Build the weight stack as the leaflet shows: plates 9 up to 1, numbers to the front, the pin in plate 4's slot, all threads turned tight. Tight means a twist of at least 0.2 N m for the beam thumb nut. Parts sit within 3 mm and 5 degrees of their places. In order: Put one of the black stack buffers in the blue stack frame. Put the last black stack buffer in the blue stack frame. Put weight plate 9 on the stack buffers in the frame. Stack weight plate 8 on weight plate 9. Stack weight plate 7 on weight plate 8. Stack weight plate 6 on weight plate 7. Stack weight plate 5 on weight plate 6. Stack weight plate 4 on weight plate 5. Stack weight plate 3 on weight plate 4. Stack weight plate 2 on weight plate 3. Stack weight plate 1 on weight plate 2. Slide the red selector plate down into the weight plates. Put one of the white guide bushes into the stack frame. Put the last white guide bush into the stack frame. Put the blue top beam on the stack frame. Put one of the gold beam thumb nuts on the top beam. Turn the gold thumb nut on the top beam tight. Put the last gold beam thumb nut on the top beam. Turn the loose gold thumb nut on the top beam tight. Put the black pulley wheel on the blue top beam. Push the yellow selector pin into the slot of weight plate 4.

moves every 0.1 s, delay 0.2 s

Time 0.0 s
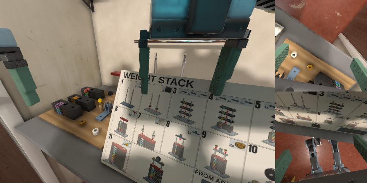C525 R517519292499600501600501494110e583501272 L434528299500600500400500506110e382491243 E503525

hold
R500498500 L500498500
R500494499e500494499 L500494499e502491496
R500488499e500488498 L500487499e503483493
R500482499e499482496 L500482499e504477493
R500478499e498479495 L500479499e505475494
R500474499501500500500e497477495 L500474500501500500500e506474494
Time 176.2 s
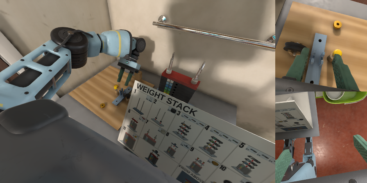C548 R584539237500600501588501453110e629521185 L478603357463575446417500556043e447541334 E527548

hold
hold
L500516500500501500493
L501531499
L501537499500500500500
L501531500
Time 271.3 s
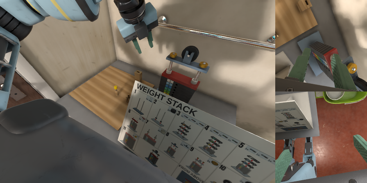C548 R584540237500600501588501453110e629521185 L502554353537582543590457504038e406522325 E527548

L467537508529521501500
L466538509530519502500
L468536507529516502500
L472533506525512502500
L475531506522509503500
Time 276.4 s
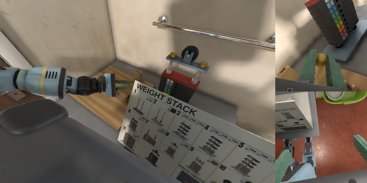C548 R584540237500600501588501453110e629521185 L494595348597516517499573432017e381548313 E527548

L522502484529524492500
L523501483530523490500e534506523
L527502481526519489500e533507520
L532502478521515490500
L534503476513510493500
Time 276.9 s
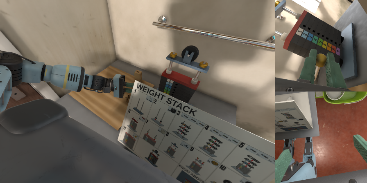C548 R584540237500600501588501453110e629521185 L506596339597504478492598483017e398551324 E527548

L534502477506504497500
L529502480
L521501485
L511501491
hold
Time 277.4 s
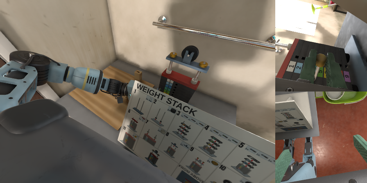C548 R584540237500600501588501453110e629521185 L524598327594501467500600500017e409556329 E527548

L500500500
hold
hold
L506500497
L515499493
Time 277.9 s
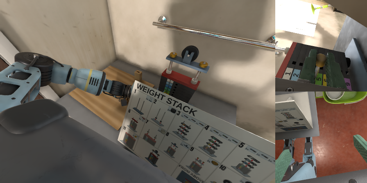C548 R584540237500600501588501453110e629521185 L525598326594500467500600500017e410556329 E527548

L521499490
L522499490
L515499493
L506499496
hold
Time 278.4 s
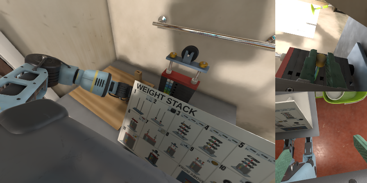C548 R584540237500600501588501453110e629521185 L534597322594500467500600500017e416559330 E527548

L500500500
hold
L502500502
L503500505
L505500507
L507500509
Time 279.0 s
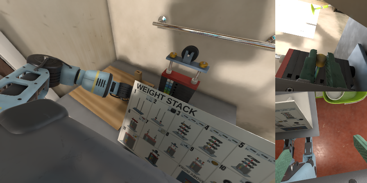C548 R584540237500600501588501453110e629521185 L535597322594500467500600500017e417559331 E527548

L509500511
L509500512
L509500513
L510499513
L510499514
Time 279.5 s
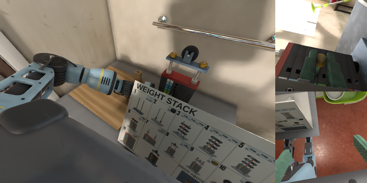C548 R584540237500600501588501453110e629521185 L539597327594500467500600500017e423559332 E527548

L510500513
L507500510
hold
hold
hold
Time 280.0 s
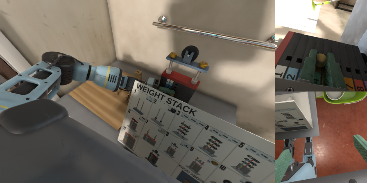C548 R584540237500600501588501453110e629521185 L544597333594500467500600500017e428558333 E527548

hold
L501500502
hold
hold
L502500502
hold
hold
L501500502500500500521
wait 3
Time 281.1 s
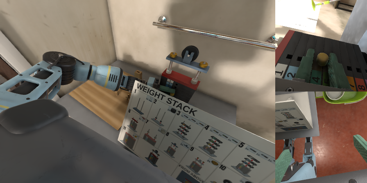C548 R584540237500600501588501453110e629521185 L544597334594500466500600500038e429558333 E527548

L491500502
L475500506
L460496511
L453490515e465484494
L453482516e466480493
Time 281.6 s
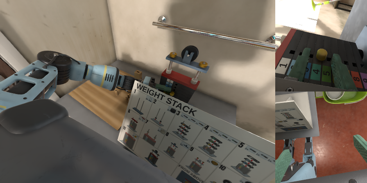C548 R584540237500600501588501453110e629521185 L534597336594500467499600500038e421556332 E527548

L455476515e465479490
L459473514e468480489
L464474512e473483489
L475482508e482489492
L489491504500500499500e492495496
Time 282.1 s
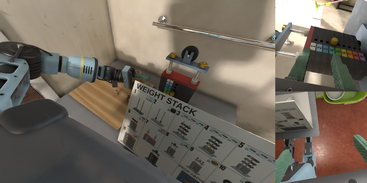C548 R584540237500600501588501453110e629521185 L511585345594501467499600500038e403546327 E527548

hold
hold
L500501500
hold
hold
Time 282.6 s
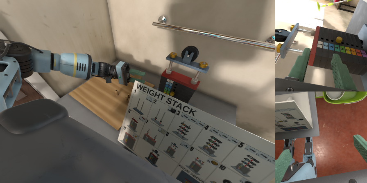C548 R584540237500600501588501453110e629521185 L508582346594500467500600500038e401545326 E527548

hold
hold
hold
hold
hold
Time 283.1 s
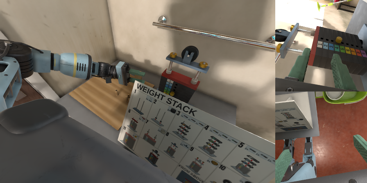C548 R584540237500600501588501453110e629521185 L508583346594500467500600500038e401545326 E527548

hold
hold
hold
hold
hold
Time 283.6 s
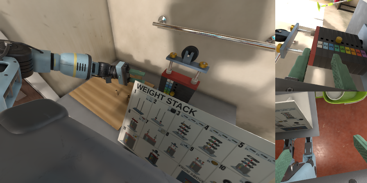C548 R584540237500600501588501453110e629521185 L508583346594500467500600500038e401545326 E527548

done
